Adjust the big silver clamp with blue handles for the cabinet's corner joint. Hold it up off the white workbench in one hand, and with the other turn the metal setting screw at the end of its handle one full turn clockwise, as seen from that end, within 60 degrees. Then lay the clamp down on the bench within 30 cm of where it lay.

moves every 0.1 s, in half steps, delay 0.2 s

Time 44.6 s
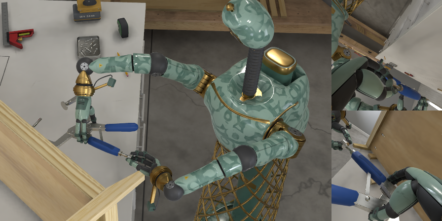C547 R450828527515598488470493405068t512500604i517580605m503580605e503789563 L483830502410500544462449423014t513474604i518446605m503447605e564804484

L506498502419500540500i499507498
L506500502419500540500t501490497i499508498e522458527
L506500502421500540500t501489496i499509497m500502499
L504498501421498540500t501487496i499510497m500503499
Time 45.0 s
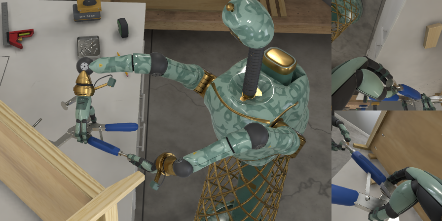C547 R450828527515598488470493405068t512500604i517580605m503580605e502789563 L484829502410500544486406470015t513474604i518446605m504447605e570789491

L504500499419498540500
L504502499421500538500
L503502499429500535500
L503500499436498531500
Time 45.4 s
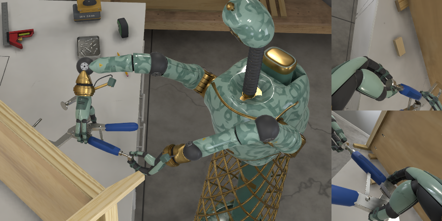C547 R450828527515598488470493405068t512500604i517580605m503580605e502789563 L484829502410500544516406531014t513473604i517446605m503447605e577783493

L504498499448498527500
L504496501463500521500
L504496501479500512500
Lt500492498i500508498m500501500
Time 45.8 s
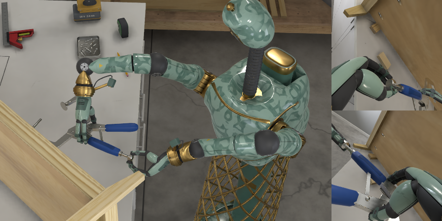C547 R450828527515598488470493405068t512500604i517580605m503580605e502789563 L484829502410500544533434567014t513473604i517446605m503447605e577788485

hold
Rt504536496m500488500 L504500499
hold
hold
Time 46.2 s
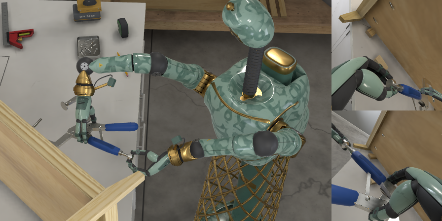C547 R450828527515598488470493405068t512500604i517580605m503580605e502789563 L484829502410500544535439571015t513474604i517446605m503447605e576789485

L502500501
L502500501
hold
L504500499t500489497i500509497m500502499
Lt500488496
Lt500491498i500507498
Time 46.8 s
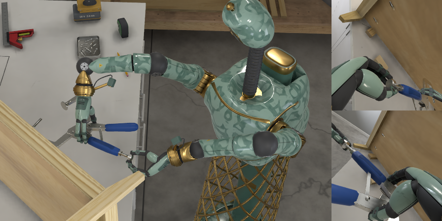C547 R450828527515598488470493405068t512499604i517580605m503580605e502789563 L484829502410500544535439571015t513474604i517446605m503447605e576789485

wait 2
Lt500495499i500504499m500501500
Lt500499500i500501500m500501500
Lt500501500i500499500m500499500
Lt500503500i500497500m500497500
